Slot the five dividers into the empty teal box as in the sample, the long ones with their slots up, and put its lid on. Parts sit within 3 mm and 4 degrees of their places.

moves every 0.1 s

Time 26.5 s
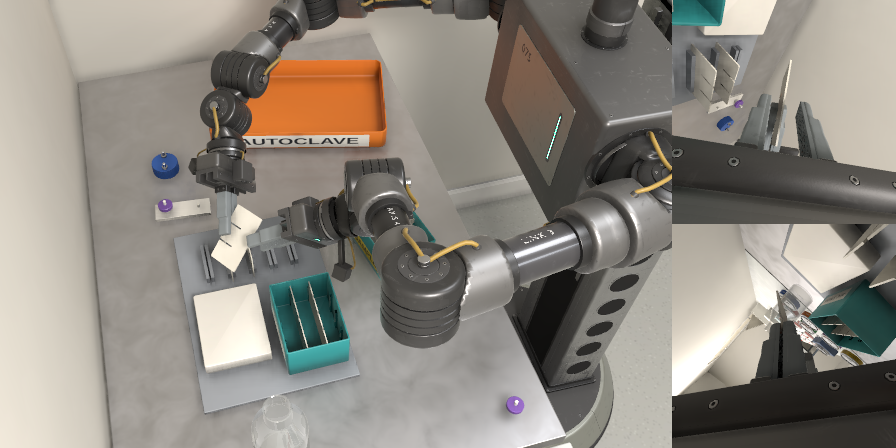C552 R454756446504543410549578539001e489715560 L466753438414550506452422460027e527692375

L484509502
L490506501
hold
hold
hold
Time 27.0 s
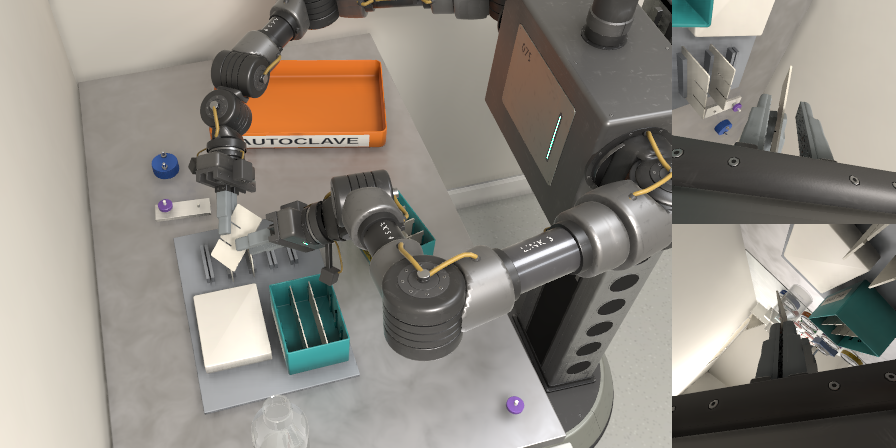C552 R454756446504543410549578539001e489715560 L462755438414550506451422461027e528697373

hold
L500500501500500500472
hold
R500500500
hold
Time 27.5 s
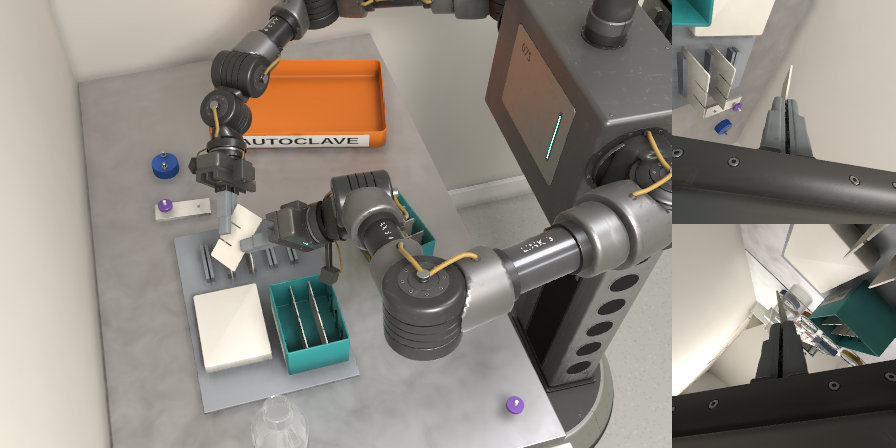C552 R454756446504543410549578539001e489715560 L462755439414550506451422461001e528697373

hold
hold
R500500500500500500518
hold
hold
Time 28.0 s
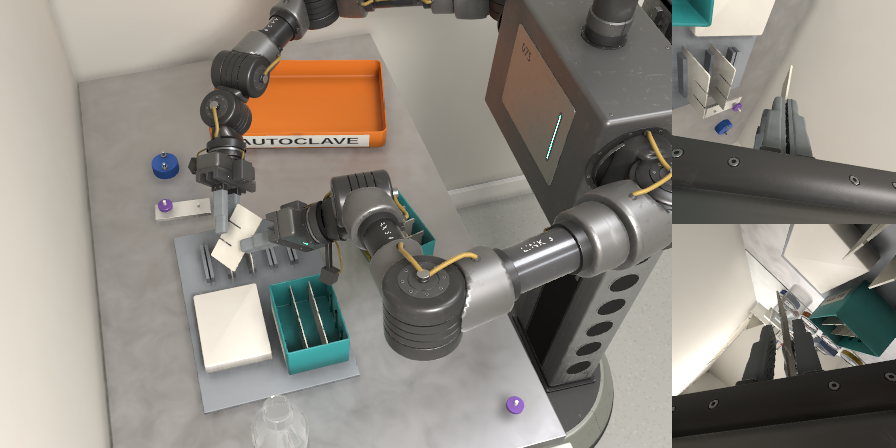C552 R454756446504543410549578539019e489715560 L462755439414550506451422461001e528697373

hold
R500497505 L504497499
R500493514 L510494499
R500490522500498503500 L515491499498501500500
R501490524499495508500 L519490499495503499500
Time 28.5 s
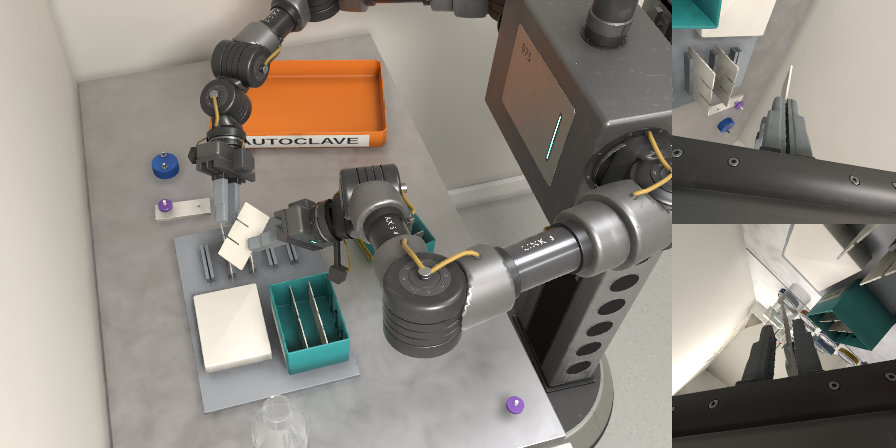C552 R454753452504543410546579540019e490714564 L466752438414551506451421463001e527695373

R502494521498489516500 L519491497489508498500
R503500514498482527500 L518495495481513496500
R504505507497477535500 L516499493473517494500
R505507504497475539500e499487497 L514501493469520493500
R506509505496474540500e497486495 L513502493468521493500e501474507
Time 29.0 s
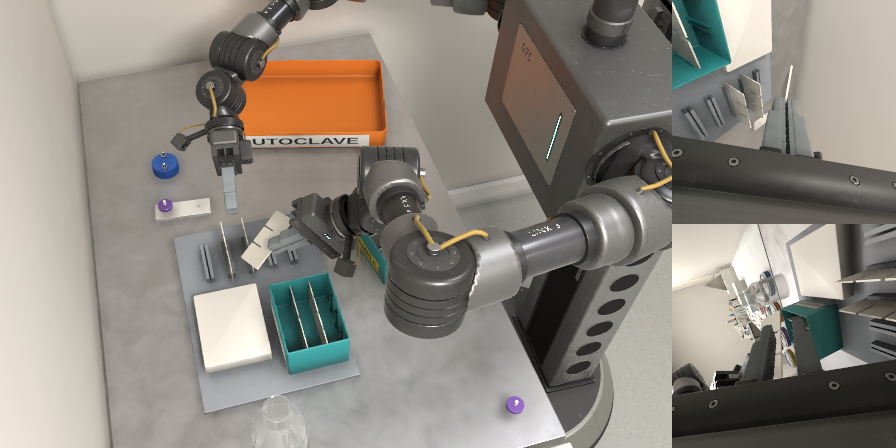C552 R456754457512542410494591542019e490709568 L474751436420560507440420503001e528686374

R505509505496474541500 L513502493468521494500e501466513
R506511504496474540500 L513503492468521494500e501466515
R505510503496474540500 L512503492468521493500e501466519
R504512503496474541500 L512504492467521493500e500468523
R504512502496474541500 L511504491468521493500e499475526
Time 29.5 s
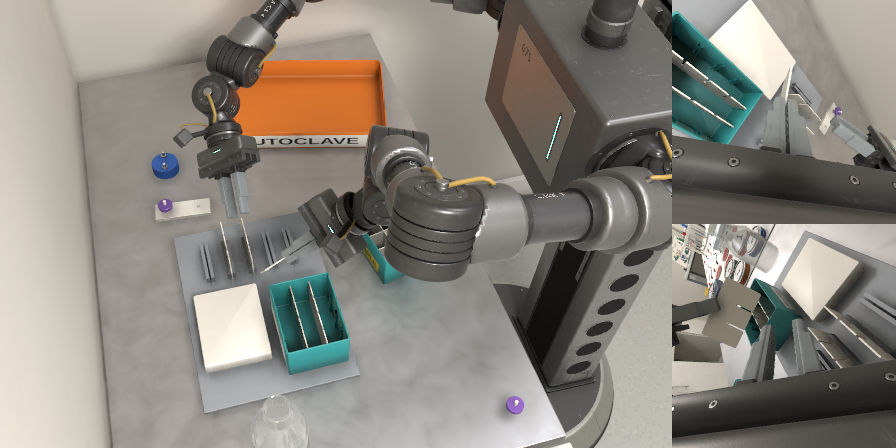C552 R458760459522548415418556511019e489702563 L481753432430571497447451569001e528670382

R504513503496475540500 L510505492468521493500e499476528
R504514503497475539500 L510506492469520493500e498479532
R504517502497478534500 L509507492472518494500e497486531
R503519502498484525500 L507509493477515495500e496495524
R502523501499490516500 L505513495484511497500e494504518
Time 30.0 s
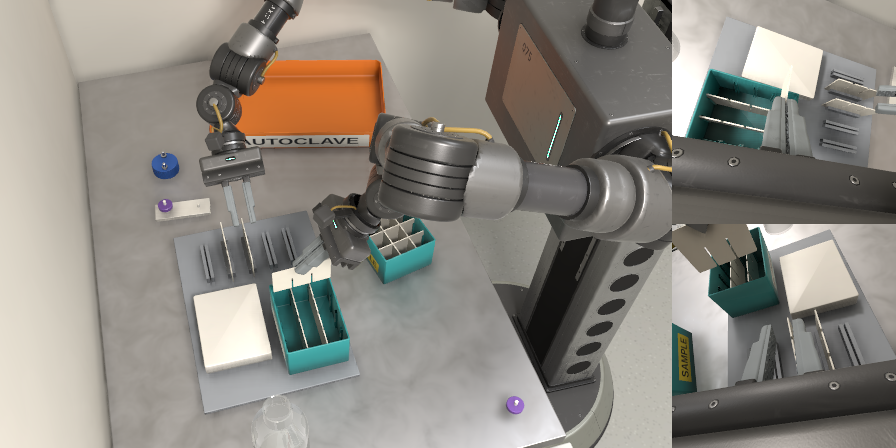C552 R460767461523555420403506477019e488697558 L485756428434574484469493595001e527662396

R500522500499496507500 L502515498492505499500
R500518500 L501513500
R500510500500500500500
L500501500
hold
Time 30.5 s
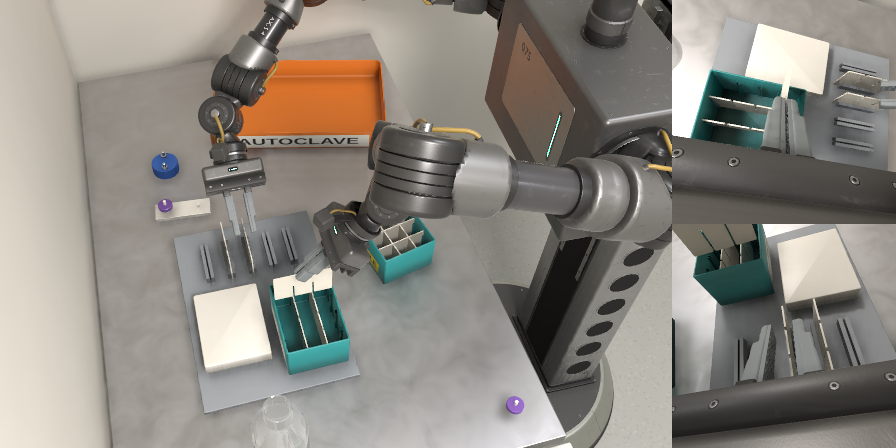C552 R460774461522556420404500473019e487701556 L486760428434573482473500596001e525665399

hold
hold
R500501500 L500501500500500499500
R500503500 L500502500
R501504500 L500504500
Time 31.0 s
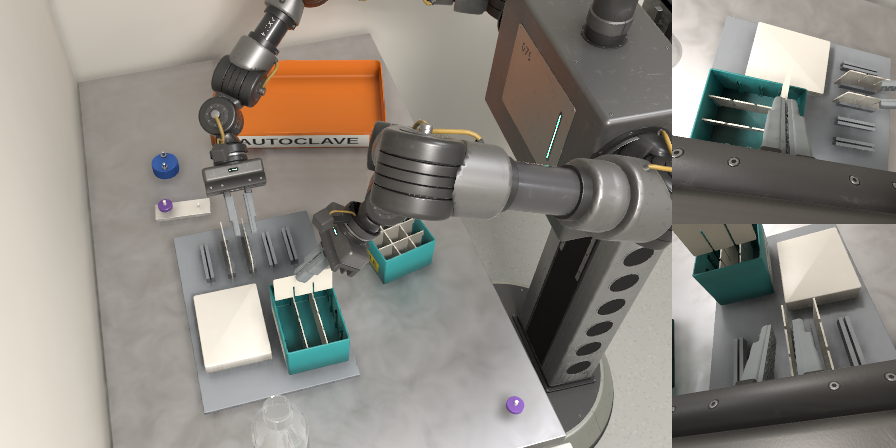C552 R460775461522556420404500473019e487701556 L486761428435574482473500596001e525665399

R501504500 L500505500
R500504500 L500506500
R499504500 L500505500
R500505500 L500505500
R501505500 L500506501
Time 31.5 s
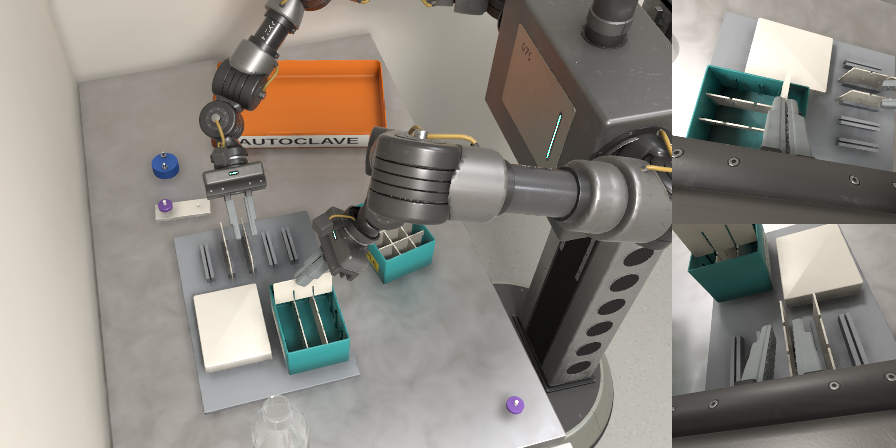C552 R460777461522556420404500473019e487703556 L485764428435574482473500596001e524667399

R501506500 L500506501
R500505500 L500506500
R500506501 L500505499
R500505500 L500506500
R500505500 L500506500
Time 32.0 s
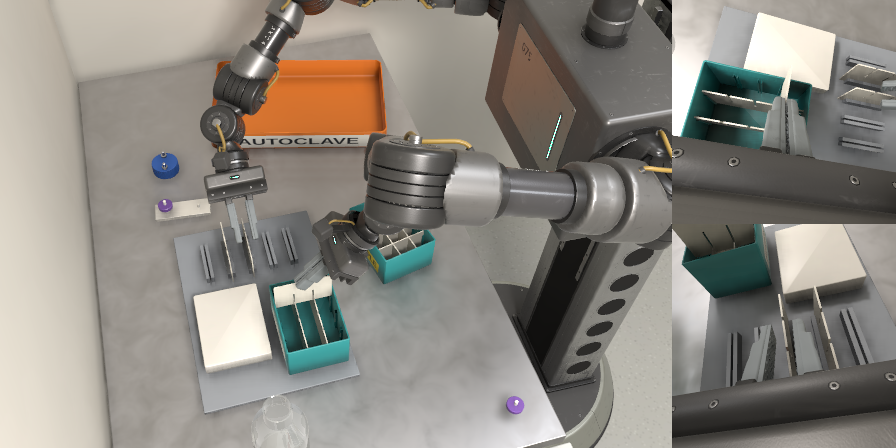C552 R460780461522556420404500473019e487705555 L485767428435574482473500596001e523670400

R500505500 L501506500
L501505500
L500505500
L500505500
L500506500
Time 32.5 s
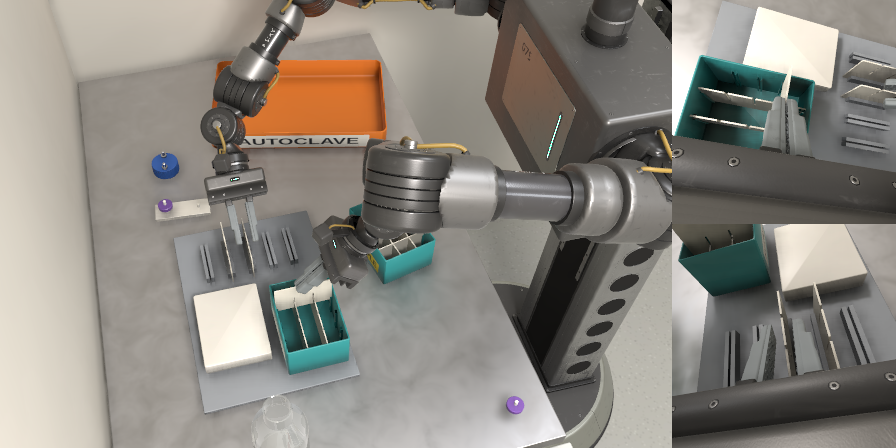C552 R460781461522556420404500473019e487706555 L485770428435574482473500596001e522673400

L501506500
L500506500
L500505500
L500505500
L500506500
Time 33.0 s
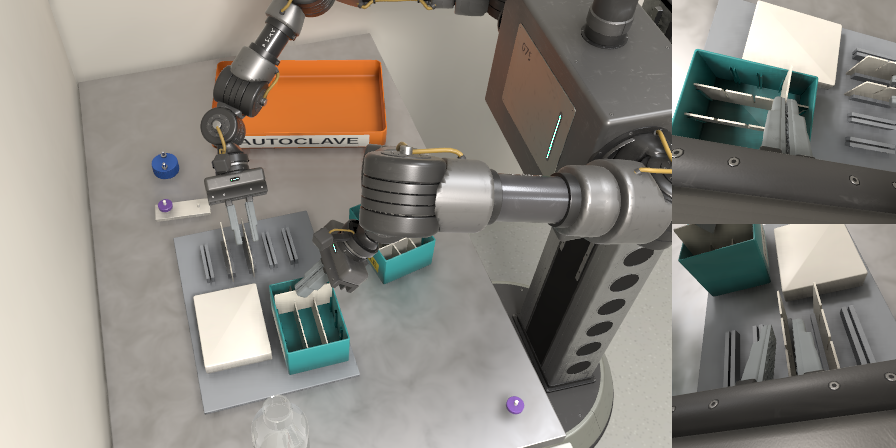C552 R460781461522556420404500473019e487706555 L485773428435574482473500596001e521676400

L500506500
L500506500
L501506500
L501506500
L500505499
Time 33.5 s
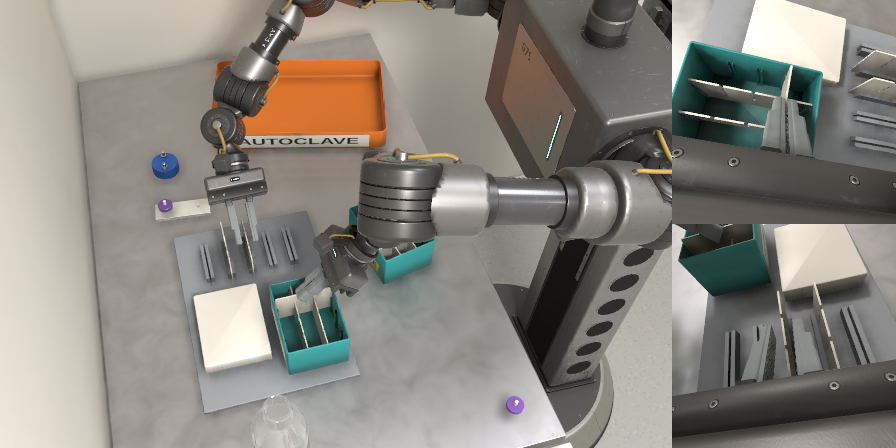C552 R460781461522556420404500473019e487706555 L486776428435574482473500596001e520679401

L500505500
L500506500
L500506500
L500505500
L500505500
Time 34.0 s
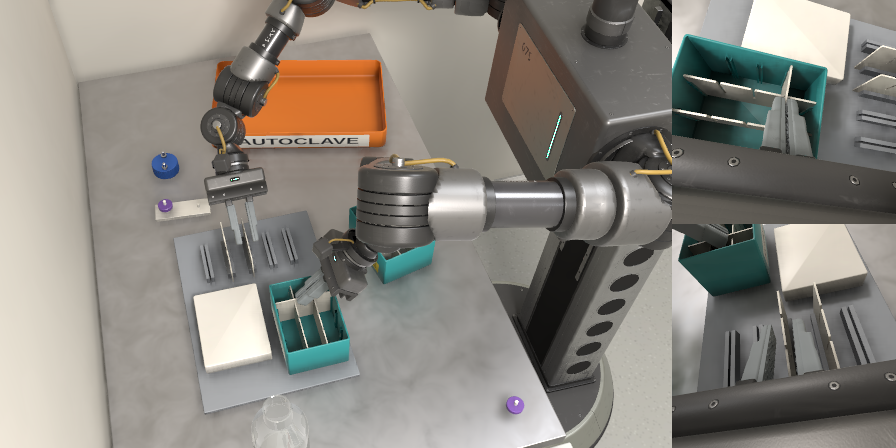C552 R460781461522556420404500473019e487706555 L485778428435574482473500596001e520681400

L500505500
L501504500
hold
hold
hold
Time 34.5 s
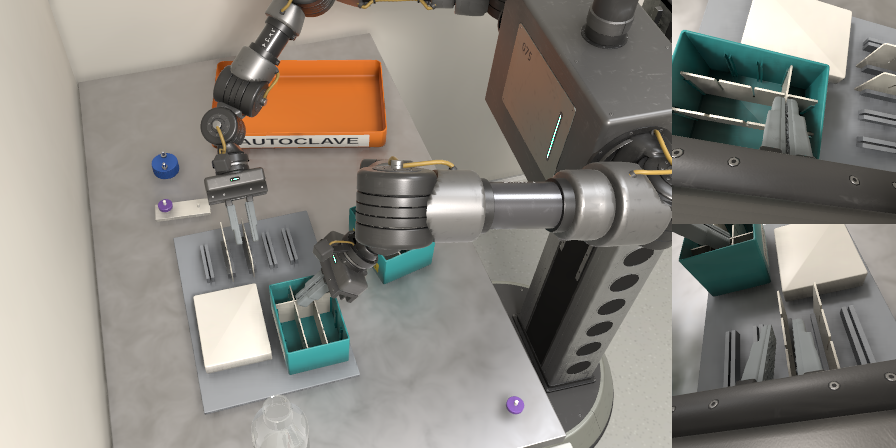C552 R460781461522556420404500473019e487706555 L485780428435574482473500596001e519682401

R500500500500500500481 L500501500500500500527
hold
hold
hold
hold
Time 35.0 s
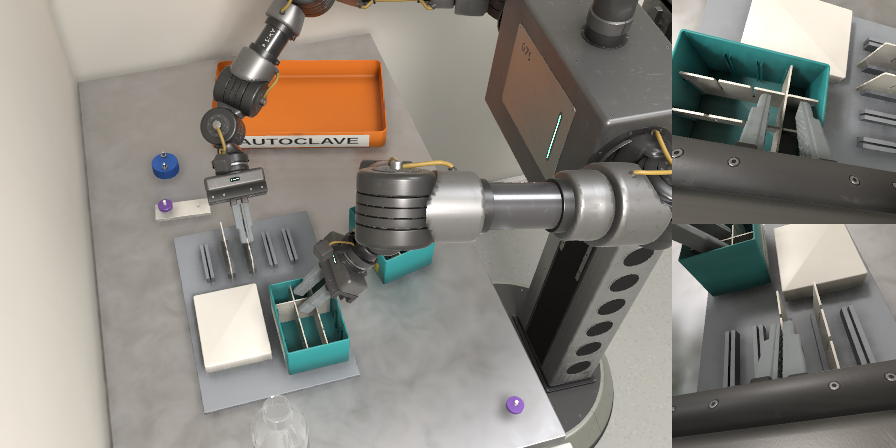C552 R460781461522556420404500473002e487706555 L485780428435574482473500596027e519683401

hold
R500494500
R500484500
R500469500 L501495500
R500455500 L501487500
